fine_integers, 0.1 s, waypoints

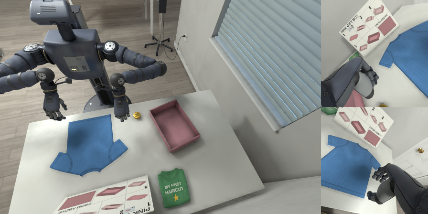R 437 -50 933, 0 1 -100, 100 -3 0, 42, tips 15 18 124, 21 75 125, 4 76 125, -12 75 121, -28 77 109. L 498 266 930, 0 0 -100, -100 -1 0, 0, tips 21 -44 80, 18 -46 124, 6 -43 75, -10 -40 66, -22 -38 60. Base. Camera 908 402 1677, -52 11 -85, 13 99 5
43683,-4981,93275,-22531,-21812,-84,4225,1488,1796,12387,2053,7478,12540,422,7565,12476,-1207,7546,12134,-2760,7740,10920,49788,26649,93010,22278,-22114,29,0,2097,-4409,8025,1768,-4625,12401,569,-4335,7480,-1003,-4018,6596,-2200,-3829,5985,0,0,0

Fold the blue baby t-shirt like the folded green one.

43674,-4937,93303,-22483,-21874,-93,4198,1504,1826,12373,2007,7499,12500,426,7571,12472,-1204,7553,12131,-2753,7704,10909,49784,26620,93021,22250,-22187,85,0,2081,-4410,7997,1744,-4740,12491,572,-4311,7500,-1006,-4018,6588,-2192,-3831,5975,-3,0,1103
